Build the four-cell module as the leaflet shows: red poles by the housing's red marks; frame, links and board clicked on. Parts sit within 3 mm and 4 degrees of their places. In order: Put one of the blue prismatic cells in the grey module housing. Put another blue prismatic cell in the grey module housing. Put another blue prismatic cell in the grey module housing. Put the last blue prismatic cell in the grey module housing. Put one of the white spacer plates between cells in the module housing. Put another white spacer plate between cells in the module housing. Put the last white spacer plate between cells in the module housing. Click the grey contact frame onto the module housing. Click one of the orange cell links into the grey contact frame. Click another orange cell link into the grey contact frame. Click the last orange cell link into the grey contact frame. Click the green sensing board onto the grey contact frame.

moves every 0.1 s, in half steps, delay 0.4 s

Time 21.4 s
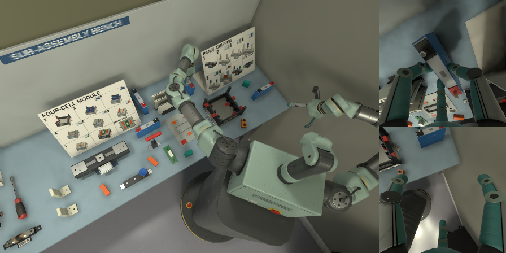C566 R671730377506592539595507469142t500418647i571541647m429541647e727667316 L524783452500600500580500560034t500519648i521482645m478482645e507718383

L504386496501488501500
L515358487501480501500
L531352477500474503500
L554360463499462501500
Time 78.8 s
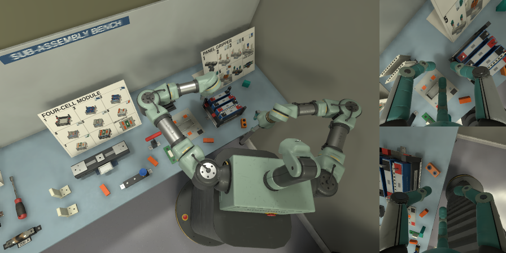C566 R621762370495598518524519405052t500466647i529517646m471517646e693694357 L544749412503591542594483530034t500525646i522487647m479487647e479699358

L407508519496408469500
L404512519487408471500
L404516522475412471500
L403522523465414472500
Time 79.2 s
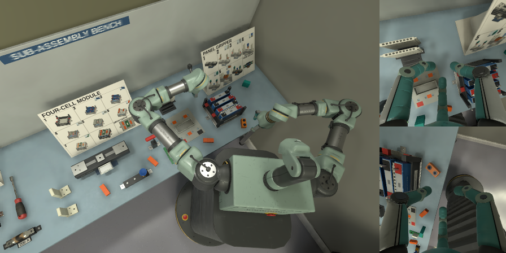C566 R621762370495598519524519405052t500466647i529517646m471517646e693694357 L528750416498591542560467573034t500525646i522487647m479487647e472703351

L400534523460416475500
L400544523457420478500
L406564520461430482500
L414582517470442488500
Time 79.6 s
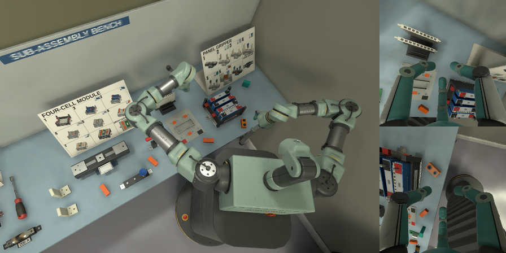C566 R621762370495598519524519405052t500466647i529517646m471517646e693694357 L511752419495595531507469595034t500525646i522487647m479487647e469706348

L441580510483460495500
L469562504493476499500
L490534499
hold
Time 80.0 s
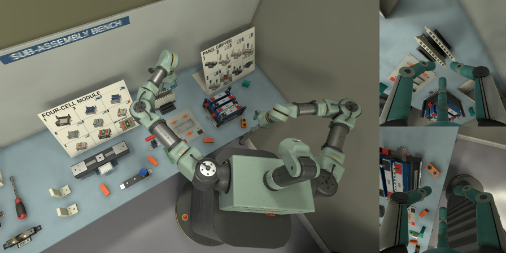C566 R621762370496598519524519405052t500466647i529517646m471517646e693694357 L494762423499600505461495592034t500525646i522487647m479487647e473707352

hold
hold
hold
hold
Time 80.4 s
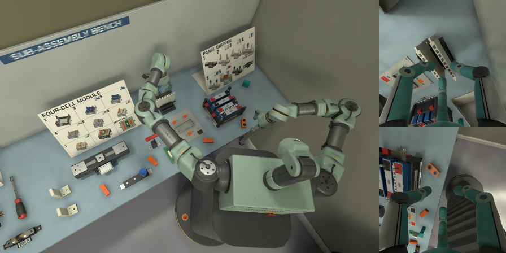C566 R621762370496598518524519405052t500466647i529517646m471517646e693694357 L488772424501600499448501585034t500525646i522487647m479487647e477712354

L503496497
L504494498
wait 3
L504518496
L506536497
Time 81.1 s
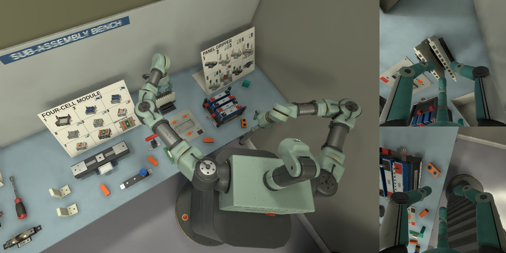C566 R621762370496598518524519405052t500466647i529517646m471517646e693694357 L488773424500600500448500585034t500525646i522487647m479487647e477712354

L504548496
L503540497
L503526497
hold
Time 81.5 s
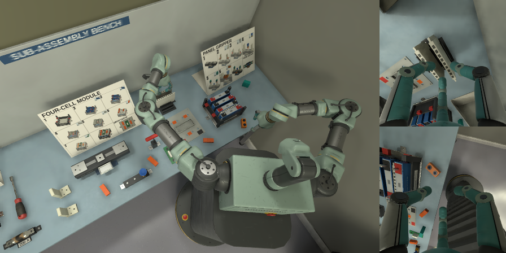C566 R621762370495598519524519405052t500466647i529517646m471517646e693694357 L488774425500600500448500585034t500525646i522487647m479487647e477712354

hold
hold
Lt500491500i492505500m508505499
Lt500489502
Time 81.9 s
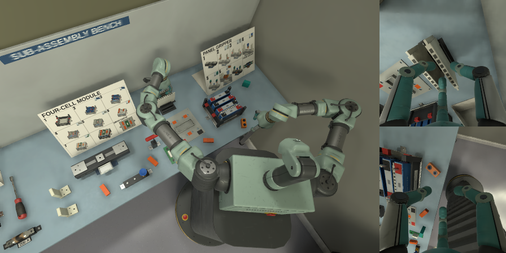C566 R621762370496598518524519405052t500466647i529517646m471517646e693694357 L488781425500600500448500585034t500525646i522487647m479487647e478716354

Lt500488502
Lt500489500
Lt500488497i497502499m502502500
Lt500483494i496503499m503503500
Lt500480491i495506498m504506500
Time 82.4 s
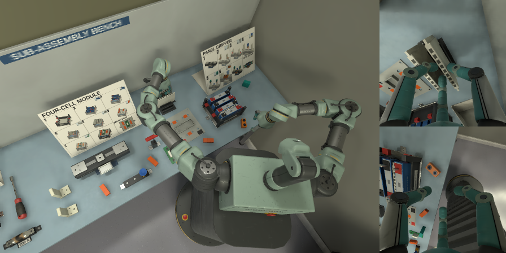C566 R621762370495598519524519405052t500466647i529517646m471517646e693694357 L488781425500600500448500585020t500517648i516491647m485491646e478717354

Lt500478489i494509497m505510499
Lt500478487i493514495m505515497
Lt500478485i492519493m506519493
hold
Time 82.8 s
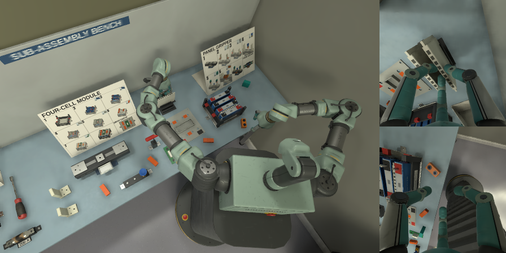C566 R621762370496598519524519405052t500466647i529517646m471517646e693694357 L488781425500600500448500585016t500511648i515488648m486488648e478717354

hold
hold
L503482497
L503464497
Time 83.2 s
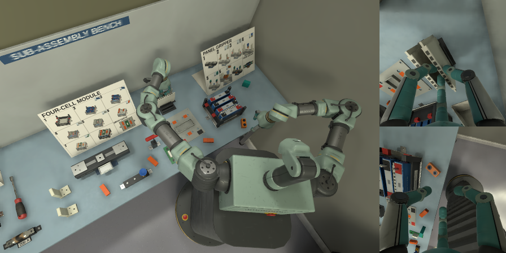C566 R621762370495598519524519405052t500466647i529517646m471517646e693694357 L488781425500600500448500585014t500509648i514488648m486488649e478717354

L501436496
L501414496503500500500
L501392496504500501500
L510380496509500503500
